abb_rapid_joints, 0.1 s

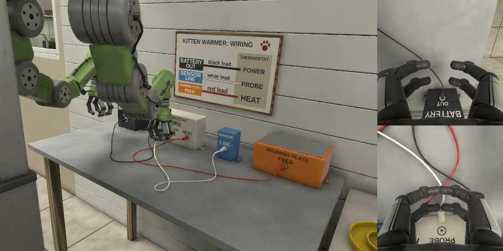R joints -28 29 19 53 134 132 73, 541 56 41, -7 0 -100, 5 100 0, 0, tips 18 -5 130, 18 5 131, -18 8 128, -18 -8 128. L joints 23 -10 62 62 64 -152 -53, 471 361 102, 1 0 -100, 7 100 0, 34, tips 18 25 130, 18 -25 131, -18 -25 131, -18 25 131. Torso joints 734. Base. Camera -308 -681 466, 78 55 -30, 58 -81 5
T_ROB_R: MoveAbsJ [-28.0,29.1,19.4,52.7,133.5,131.9,73.2], vmax, fine, tool0;
T_ROB_R: g_MoveTo 0.0;
T_ROB_R: Set_thumb [18.4,-4.7,130.5];
T_ROB_R: Set_index [18.4,4.6,131.2];
T_ROB_R: Set_middle [-18.4,8.2,128.3];
T_ROB_R: Set_ring [-18.4,-7.7,128.2];
T_ROB_L: MoveAbsJ [22.9,-9.7,62.1,62.3,63.6,-151.7,-53.2], vmax, fine, tool0;
T_ROB_L: g_MoveTo 34.2;
T_ROB_L: Set_thumb [18.4,25.2,130.3];
T_ROB_L: Set_index [18.4,-25.0,130.5];
T_ROB_L: Set_middle [-18.4,-25.4,130.6];
T_ROB_L: Set_ring [-18.4,25.2,130.8];
Set_torso [733.5];
Set_base [0.0,0.0,0.0];

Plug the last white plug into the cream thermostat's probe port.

T_ROB_R: MoveAbsJ [-27.4,31.6,17.8,50.8,134.7,130.0,73.8], vmax, fine, tool0;
T_ROB_R: Set_thumb [18.4,12.0,117.0];
T_ROB_R: Set_index [18.4,-21.8,109.5];
T_ROB_R: Set_middle [-18.4,-12.1,113.5];
T_ROB_R: Set_ring [-18.4,12.6,113.4];
T_ROB_L: g_MoveTo 34.0;
T_ROB_L: Set_index [18.4,-24.7,131.1];
T_ROB_L: Set_middle [-18.4,-26.0,130.9];
T_ROB_L: Set_ring [-18.4,24.9,130.7];
